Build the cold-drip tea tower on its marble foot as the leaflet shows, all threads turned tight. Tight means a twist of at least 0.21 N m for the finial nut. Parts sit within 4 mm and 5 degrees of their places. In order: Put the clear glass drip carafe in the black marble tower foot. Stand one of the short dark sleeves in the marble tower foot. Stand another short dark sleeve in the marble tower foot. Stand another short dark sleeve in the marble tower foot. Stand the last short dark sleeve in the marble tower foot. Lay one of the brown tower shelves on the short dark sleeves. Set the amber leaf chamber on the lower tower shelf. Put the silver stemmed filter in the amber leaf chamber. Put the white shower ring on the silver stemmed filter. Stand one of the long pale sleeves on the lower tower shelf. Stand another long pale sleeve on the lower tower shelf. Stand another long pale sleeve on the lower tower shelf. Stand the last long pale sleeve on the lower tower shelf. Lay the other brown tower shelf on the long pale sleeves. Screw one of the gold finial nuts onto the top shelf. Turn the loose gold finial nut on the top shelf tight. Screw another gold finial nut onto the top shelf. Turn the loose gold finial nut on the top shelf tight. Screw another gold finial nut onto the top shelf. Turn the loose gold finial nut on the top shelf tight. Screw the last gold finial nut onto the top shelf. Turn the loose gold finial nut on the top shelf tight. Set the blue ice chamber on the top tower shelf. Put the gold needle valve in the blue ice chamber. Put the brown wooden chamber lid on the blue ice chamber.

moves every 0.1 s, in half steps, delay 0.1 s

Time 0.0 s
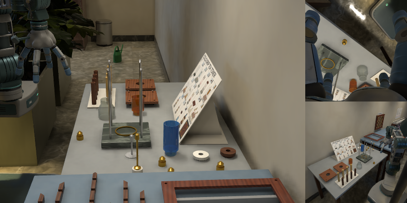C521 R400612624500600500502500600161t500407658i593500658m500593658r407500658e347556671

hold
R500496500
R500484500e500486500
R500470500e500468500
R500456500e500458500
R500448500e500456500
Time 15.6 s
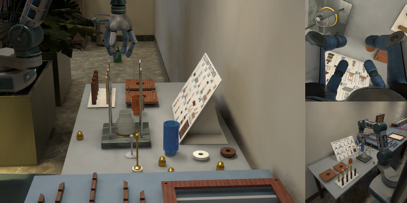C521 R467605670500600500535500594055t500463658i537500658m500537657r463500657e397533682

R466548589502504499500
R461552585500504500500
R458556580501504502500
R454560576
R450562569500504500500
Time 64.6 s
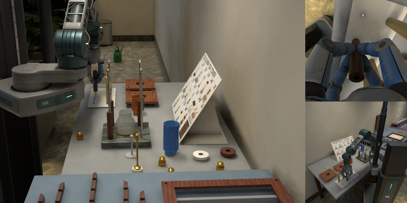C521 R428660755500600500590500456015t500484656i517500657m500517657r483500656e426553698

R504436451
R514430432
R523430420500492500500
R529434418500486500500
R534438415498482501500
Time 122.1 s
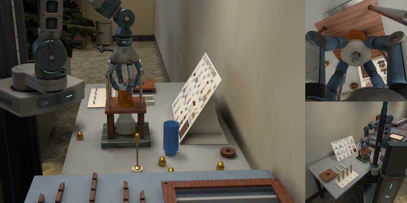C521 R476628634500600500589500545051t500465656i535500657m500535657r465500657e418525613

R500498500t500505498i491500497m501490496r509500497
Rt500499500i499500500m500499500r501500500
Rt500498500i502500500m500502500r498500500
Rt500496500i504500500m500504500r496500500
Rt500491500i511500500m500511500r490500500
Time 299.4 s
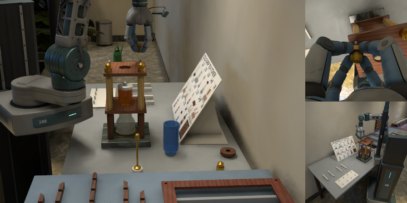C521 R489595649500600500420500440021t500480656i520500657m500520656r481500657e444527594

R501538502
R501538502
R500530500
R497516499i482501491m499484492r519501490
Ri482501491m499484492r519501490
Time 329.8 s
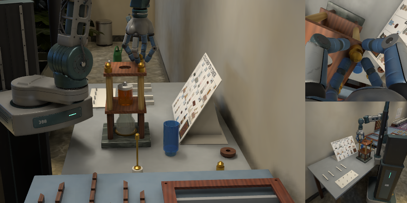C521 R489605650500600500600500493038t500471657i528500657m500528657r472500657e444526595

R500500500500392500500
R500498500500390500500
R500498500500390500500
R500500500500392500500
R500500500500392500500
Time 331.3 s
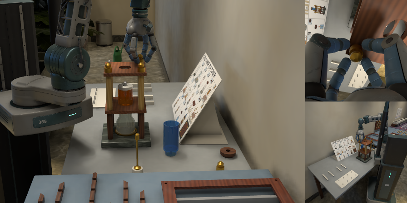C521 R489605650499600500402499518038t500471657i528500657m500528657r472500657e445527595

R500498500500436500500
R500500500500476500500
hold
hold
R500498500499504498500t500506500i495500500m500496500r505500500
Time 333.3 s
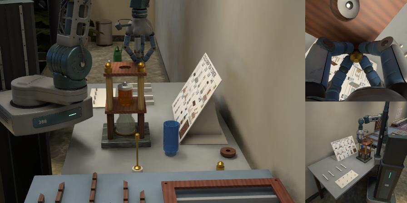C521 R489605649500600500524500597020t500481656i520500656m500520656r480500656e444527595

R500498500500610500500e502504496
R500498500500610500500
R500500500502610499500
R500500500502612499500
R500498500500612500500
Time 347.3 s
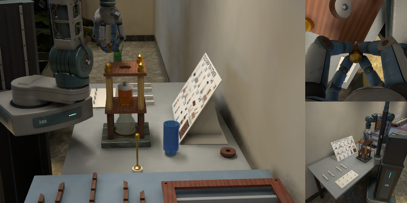C521 R460594647500600500403500522021t500479656i520500656m500519656r480500656e433525581

R500498500500390500500
R500498500500392500500
R500500500500400500500
R500500500500436500500
R500500500500476500500
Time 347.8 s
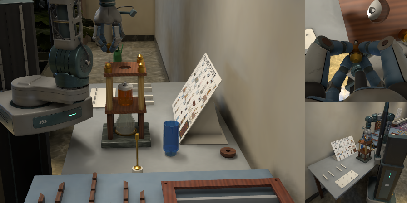C521 R460594647500600500432500427021t500479656i520500656m500519656r480500656e433525581

hold
hold
R497520499
R497540499
R497542499
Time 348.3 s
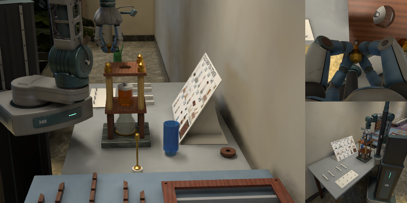C521 R459597647500600500435500424021t500479656i520500656m500519656r480500656e433525581

R499530498
R499516498
hold
hold
hold
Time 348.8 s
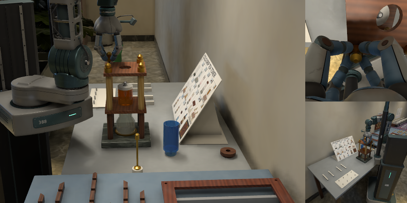C521 R459603647500600500435500424021t500479656i520500656m500519656r480500656e433525581

R500504500500502500500
R500510500500512500500
R500508500500550500500
R500502500500588500500
R500500500500606500500
R500500500500610500500
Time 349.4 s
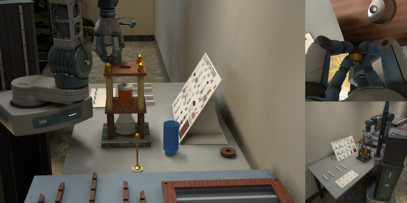C521 R459604647500600500413500450021t500479656i520500656m500519656r480500656e433525582

R500500500500610500500
R499500498500610500500
R499500498500610500500
R499500498500610500500
R499500498500610500500
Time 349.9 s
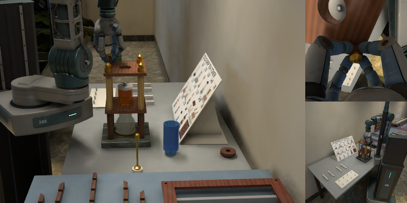C521 R459605648500600500412500548021t500479656i520500656m500519656r480500656e433525581

R499500498500612500500
R499500498500610500500
R499500498498610501500
R499500498499610503500
R499500498501610502500
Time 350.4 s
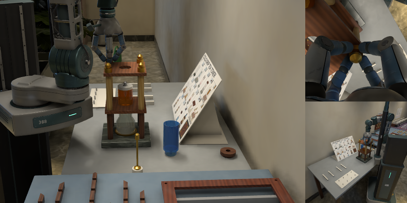C521 R460605648501600500495500600021t500479656i520500656m500519656r480500656e433525582

R498500497500610500500
R499500498500610500500
R497500499500610500500
R497500499500610500500
R497500499500610500500
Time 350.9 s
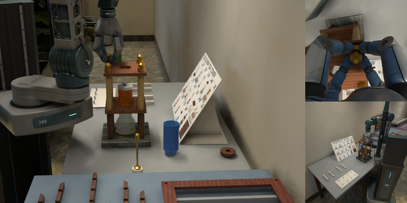C521 R460605647500600500582500557021t500479656i520500656m500519656r480500656e433525581

R497500499500610500500
R497500499501610502500
R497500499501610502500
R497500499500610500500
R497500499500610500500
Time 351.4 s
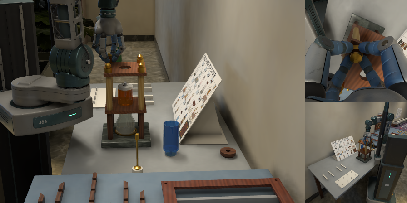C521 R460605647500600500591500459021t500479656i520500656m500519656r480500656e433525582

R497500499500610500500
R498500501500610500500
R498500501500610500500
R498500501500602500500
R498500501500564500500
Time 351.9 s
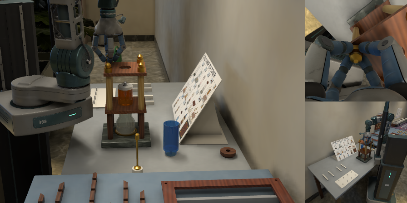C521 R459605647500600500513500401021t500479656i520500656m500519656r480500656e433525582

R498500501500524500500
hold
hold
R500502500500496500500t500506497i485500492m499488494r514500493
R500502500500492500500t500502499i495500498m500496498r505500498
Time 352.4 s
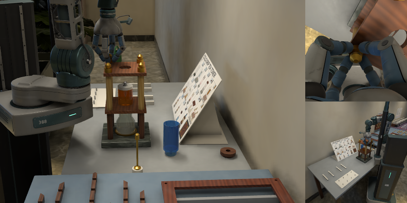C521 R459605647500600500484500401021t500479656i520500656m500519656r480500656e433525582

R500500500500480500500t500499500i501500500m500501500r499500500
R501500502500464500500t500497500i503500500m500503500r497500500
R501502502500434500500t500496500i504500500m500504500r496500500
R500502500500406500500
R500500500500392500500t500499500
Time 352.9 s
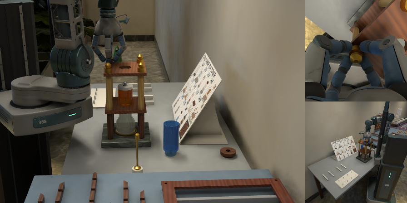C521 R460605647500600500513500401028t500476656i523500657m500523656r477500657e433525582

R500498500500390500500t500499500i502500500m500502500r497500500
R500498500500390500500t500498501i503500501m500503501
R500500500500392500500m500504501r497500501
R500500500500392500500t500498501i503500501
R500500500500390500500r498500501
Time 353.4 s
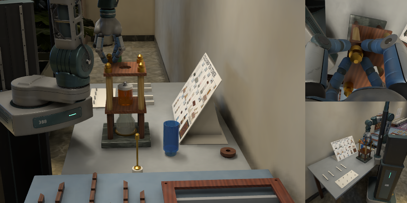C521 R460605647500600500594500467035t500473657i527500657m500527657r473500657e433525582

R500500500500390500500
R500500500500390500500t500499500
R500500500500392500500
R500500500500392500500
R500500500498390501500
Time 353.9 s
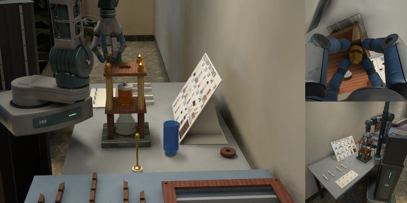C521 R460605647500600500578500562038t500472657i528500658m500528657r472500658e433525581

R500500500498390501500
R500500500500392500500
R499500498500392500500
R497500499500392500500
R498500501500390500500
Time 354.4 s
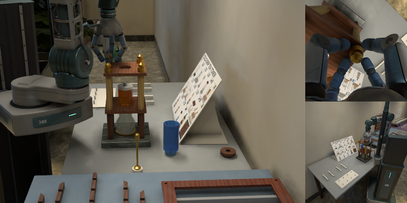C521 R460605647500600500499500600038t500471657i528500658m500528657r472500658e433525582

R500500500500390500500
R500500500500392500500
R500500500500392500500
R500498500502390499500
R500498500502390499500
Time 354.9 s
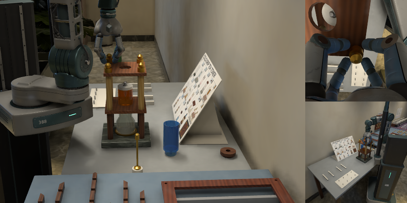C521 R460605647499600500415500552038t500471657i528500658m500528657r472500658e433525582

R499500498500392500500
R500500500500392500500
R500500500500390500500
R500500500502390499500
R500500500502398499500
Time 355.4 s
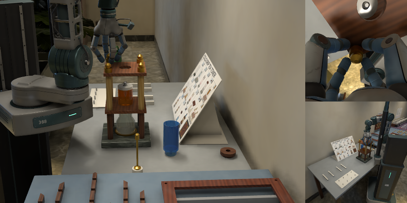C521 R460605647500600500416500446038t500471657i528500658m500528657r472500658e433525582

R500500500500436500500
hold
hold
hold
R499500498500504500500t500505500i495500500m500496500r505500500
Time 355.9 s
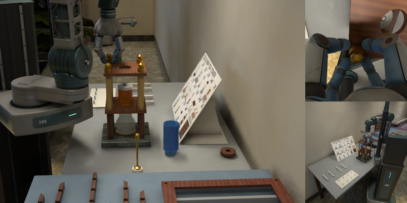C521 R460605648500600500442500418038t500471657i528500658m500528657r472500658e433525582

R499500498500506500500t500510500
R500500500500508500500t500504500i495500500m500496500r505500500
R500498500500516500500t500504500i495500500m500496500r505500500
R500500500500550500500t500499500i495500500m500496500r505500500
R500500500500588500500m500496500
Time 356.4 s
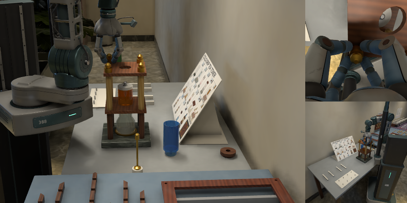C521 R460605647500600500436500423028t500477657i523500658m500524657r477500658e433525582

R500500500500608500500t500502499i496500498m500497499r504500498
R500500500499610498500t500508497i489500494m500490495r511500494
R500500500499610498500t500512494i482500490m500484491r518500490
R500498500500612500500t500512495i481500490m500482491r519500490
R500498500500612500500t500511495m500483491
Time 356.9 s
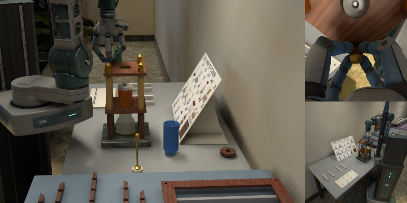C521 R460605647500600500400500504022t500480656i520500657m500520656r480500657e433525582

R500498500500610500500
R500498500500610500500
R500498500500612500500
R500498500500612500500
R500498500500610500500
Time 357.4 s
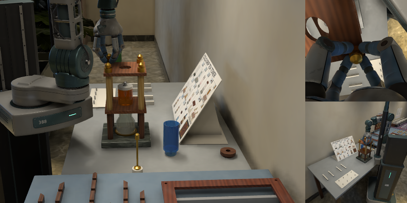C521 R460605647500600500452500588021t500480656i520500657m500520656r480500657e433525582

R500498500500610500500
R500498500500612500500
R500498500500612500500
R500498500500610500500
R500498500502610499500
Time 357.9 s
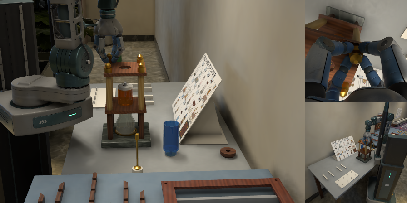C521 R459605647500600499551500586021t500480656i520500657m500520656r480500657e433525582

R500498500502612499500
R500498500500612500500
R500498500500610500500
R500498500500610500500
R500498500502612499500
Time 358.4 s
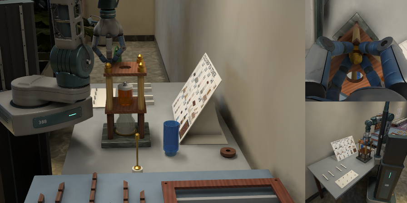C521 R460605647500600499600500502021t500480656i520500657m500520656r480500657e433525582

R500498500502612499500
R500498500500610500500
R500498500500610500500
R500498500500612500500
R500498500500612500500
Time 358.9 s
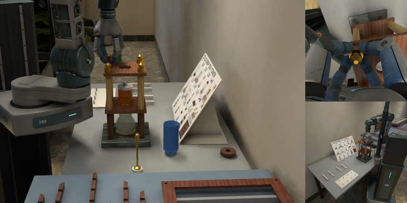C521 R460605647500600500553500415021t500480656i520500657m500520656r480500657e433525582

R500498500500604500500
R500498500500564500500
R500498500500524500500
hold
hold
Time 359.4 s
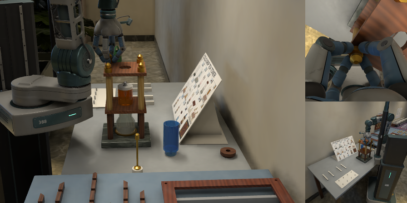C521 R460605647500600500486500401021t500480656i520500657m500520656r480500657e433525582

R500498500500496500500t500508496i486501493m500488494r514501493
R500498500500492500500t500503499i495500498m500496498r505500498
R500496500500480500500t500499500i501500500m500501500r499500500
R500496500500464500500t500497500i503500500m500503500r497500500
R499496498500434500500t500495500i505500500m500505500r495500500
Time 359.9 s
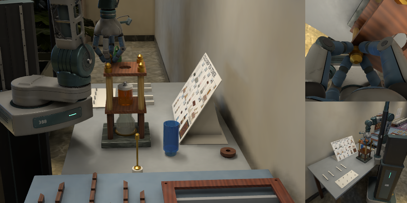C521 R460605648500600500493500400023t500479657i521500657m500521657r479500657e433525582

R499498498500408500500t500493500i508500500m500507500r493500500
R500500500500394500500i506500500m500505501
R500502500500392500500t500497501
R500500500500392500500t500499501r499500500
R499500498500392500500
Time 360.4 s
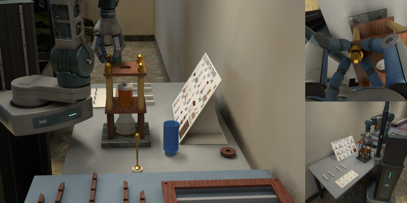C521 R460605648500600500567500426037t500472657i528500657m500528657r472500657e433525582

R499500498500390500500
R500500500500390500500
R500500500500392500500
R500500500500392500500
R500500500500392500500
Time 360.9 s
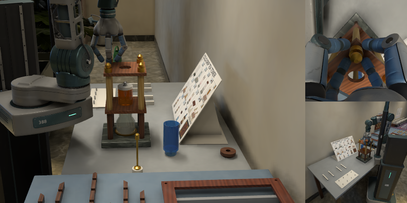C521 R459605647500600500596500527038t500472658i529500657m500528658r471500657e433525582

R500500500500392500500
R500500500500390500500
R500498500500390500500
R500498500500392500500
R500500500500392500500
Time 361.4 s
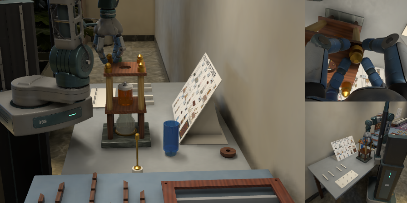C521 R460605647500600500537500593038t500472658i529500657m500528658r471500657e433525582

R500500500500392500500
R500500500500392500500
R500500500499390498500
R500500500499390498500
R498500501500392500500
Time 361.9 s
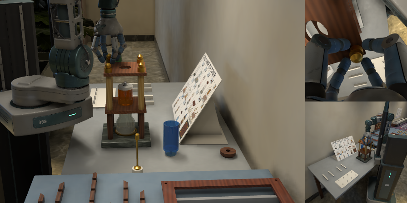C521 R460605647500600500434500575038t500472658i529500657m500528658r471500657e433525582

R497500499500392500500
R499500498500392500500
R500500500500392500500
R500500500500392500500
R500500500502390499500
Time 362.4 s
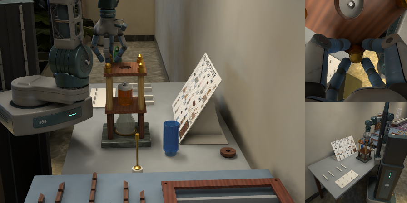C521 R459605647500600500400500494038t500472658i529500657m500528658r471500657e433525582

R500500500502390499500
R500500500500398500500
R500500500500436500500
hold
hold
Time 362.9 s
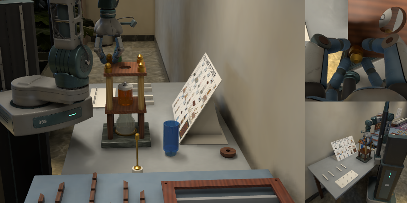C521 R460605648500600500441500419038t500472658i529500657m500528658r471500657e433525582

hold
R500498500500504500500t500505500i495500500m500495500r505500500
R500498500500506500500i491500500
R500500500500508500500t500505500i496500500m500495500r505500500
R500500500500516500500t500505500i496500500m500495500r505500500
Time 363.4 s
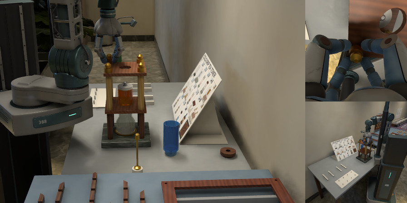C521 R460605647500600500440500420031t500475658i525500657m500525658r474500658e433525582

R500500500500550500500t500505500i497500500m500495500r505500500
R500500500500588500500t500503499i496500499m500496499r504500499
R500500500500608500500t500507496i489500495m500489495r510500495
R500500500500612500500t500511494i482500491m500483491r516500491
R500500500500610500500m500483490r516500491
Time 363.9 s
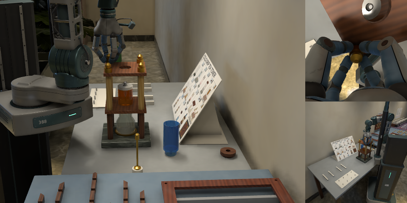C521 R460605647500600500406500465023t500480657i521500657m500521658r479500657e433525582

R500498500500610500500t500511495i482500491m500482490r517500491
R500498500500612500500
R500498500500612500500
R500498500500610500500
R500498500500610500500
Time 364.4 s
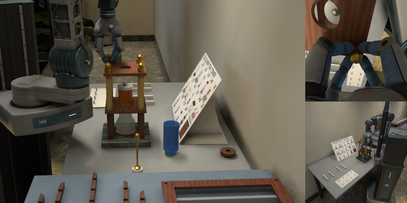C521 R460605647500600500421500562021t500481657i520500657m500520657r480500656e433525582

R500498500500612500500
R500498500500612500500
R500498500501610502500
R500498500501610502500
R500498500500610500500
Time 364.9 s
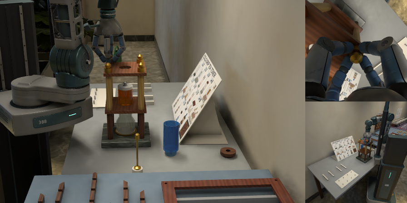C521 R460605647500600500512500599021t500480657i520500657m500520657r480500656e433525582

R500498500500612500500
R500498500500612500500
R500498500500610500500
R500498500500610500500
R500498500500612500500
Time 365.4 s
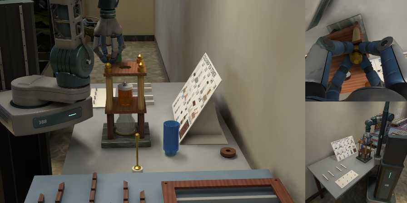C521 R459605647500600500595500532021t500480657i520500657m500520657r480500656e433525582

R500498500500612500500
R500498500500610500500
R500498500500610500500
R500498500500612500500
R500498500499612498500i481500491
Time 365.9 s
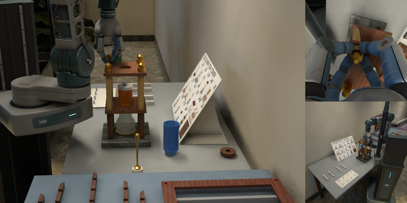C521 R459605647500600500583500444021t500481657i520500657m500520657r480500656e433525582

R500498500499610498500
R500498500500610500500
R500498500500604500500
R500498500500566500500
R500498500500524500500
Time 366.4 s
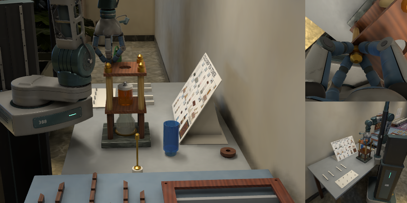C521 R460605648500600500490500400021t500481657i520500657m500520657r480500656e433526582

hold
hold
R500498500500498500500t500508496i486500493m500486493r513500494
R500498500500494500500t500503499i495500498m500495498r504500498
R500498500500480500500t500499500i501500500m500501500r499500500
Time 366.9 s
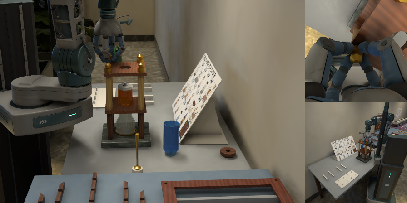C521 R460605648500600500487500401021t500480657i520500657m500520657r480500657e433526582

R499496498500464500500t500497500i503500500m500503500r497500500
R499498498500434500500t500495500i505500500m500505500r495500500
R500500500500406500500t500492500i508500500m500507500r493500500
R500500500500394500500t500494500i506500500m500505500
R500500500500392500500
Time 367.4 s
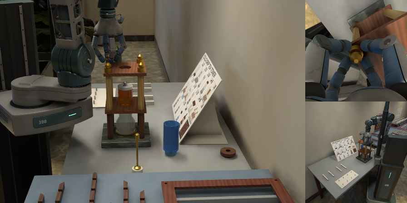C521 R460605648500600500542500409034t500473657i526500657m500527657r474500657e433525582

R499500498500392500500
R500500500500390500500
R500498500500390500500
R500498500500392500500
R500500500500392500500
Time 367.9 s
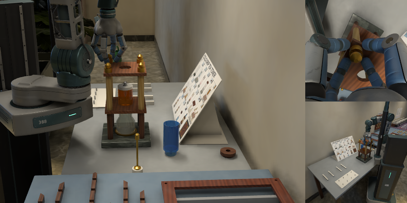C521 R460605647500600500599500488038t500471657i529500657m500528657r471500657e433525582

R500500500500392500500
R500500500500392500500
R500500500500390500500
R500500500500390500500
R500500500500392500500
